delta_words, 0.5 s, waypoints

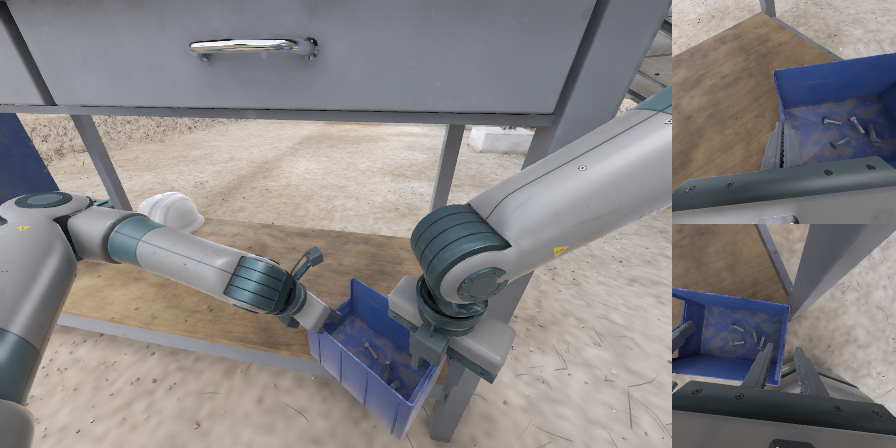R 150 387 225, 15 98 15, 72 0 -69, 39. L -6 464 397, 44 78 44, 72 -2 -69, 2. Head 11 29. Camera 520, 0 49 87, 100 0 0

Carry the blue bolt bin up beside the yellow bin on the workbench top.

R right 7 down 45 away 6 tipaway 0 close 4 L down 1 tipleft 1 close 2
